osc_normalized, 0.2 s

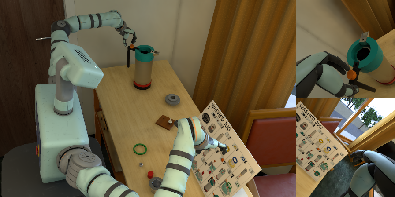R 493 -288 396, 0 1 -100, 100 0 0, 81, tips 13 -26 94, 18 105 94, 3 106 95. L 474 624 294, 0 0 -100, -94 -35 0, 37, tips 13 -15 105, 18 -64 105, 4 -65 105. Base. Camera 17 -883 1290, 28 69 -67, 95 -31 7

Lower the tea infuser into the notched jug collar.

[0.003, 0.002, -0.001, 0.000, 0.000, 0.000, -1.00, 0.000, 0.000, 0.000, 0.000, 0.000, 0.000, 0.000, 0.000, 0.000, 0.000, 0.000, 0.000, 0.000, 0.000, 0.000, 0.11, 0.000, 0.000, 0.000, 0.000, 0.000, 0.000, 0.000, 0.006, 0.001, 0.000, 0.000, 0.000]
